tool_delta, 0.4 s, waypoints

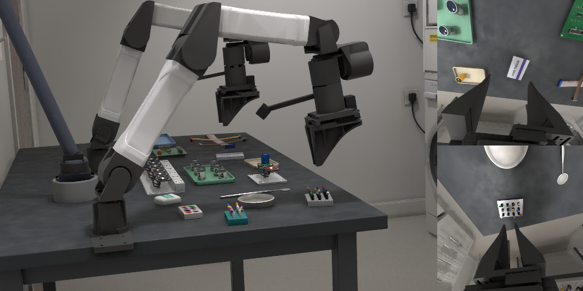R 181 274 1423, 14 99 1, -10 0 100, 18. L -2 254 1947, 4 100 0, -14 1 99, 75. Camera 364, -1 16 99, 100 5 0

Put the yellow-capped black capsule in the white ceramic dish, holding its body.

R497505524502497504500
